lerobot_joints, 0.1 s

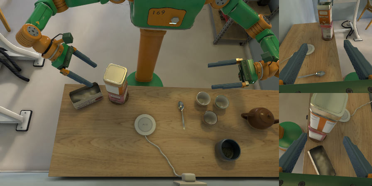R joints 5 79 8 89 -59 93 -87, 325 -274 217, 14 67 -73, 99 -5 14, 80. L joints 21 64 -10 84 -43 93 -82, 330 184 248, 1 -95 -30, -100 -1 1, 80. Torso joints 823. Camera 642 -131 819, -38 6 -92, 0 100 7
{"right_j1.pos": 4.6, "right_j2.pos": 79.0, "right_j3.pos": 8.2, "right_j4.pos": 89.4, "right_j5.pos": -58.7, "right_j6.pos": 92.9, "right_j7.pos": -86.7, "right_grip.pos": 100, "left_j1.pos": 20.6, "left_j2.pos": 64.4, "left_j3.pos": -10.4, "left_j4.pos": 83.6, "left_j5.pos": -42.6, "left_j6.pos": 93.2, "left_j7.pos": -81.7, "left_grip.pos": 100, "t1.pos": 823.2}

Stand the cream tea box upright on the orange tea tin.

{"right_j1.pos": 13.3, "right_j2.pos": 77.6, "right_j3.pos": -1.8, "right_j4.pos": 88.5, "right_j5.pos": -64.7, "right_j6.pos": 90.7, "right_j7.pos": -94.8, "right_grip.pos": 100, "left_j1.pos": 20.6, "left_j2.pos": 64.4, "left_j3.pos": -10.5, "left_j4.pos": 83.6, "left_j5.pos": -42.6, "left_j6.pos": 93.3, "left_j7.pos": -81.7, "left_grip.pos": 100, "t1.pos": 823.2}
